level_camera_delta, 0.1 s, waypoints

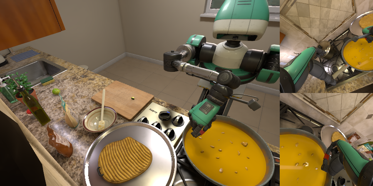R 192 498 351, -1 100 1, -85 0 -52, 9, tips 18 30 107, 18 63 108, 6 45 63, -10 43 56, -22 42 51. L 481 260 276, 0 100 0, 61 0 79, 96, tips 15 12 123, 21 -106 124, 4 -106 125, -13 -107 122, -28 -104 102. Camera 644, -5 62 78, 100 8 0

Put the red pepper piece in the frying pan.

R532542466499501500491t500502497i501494497m500499500r500500500l501499501 L499500500500500500500
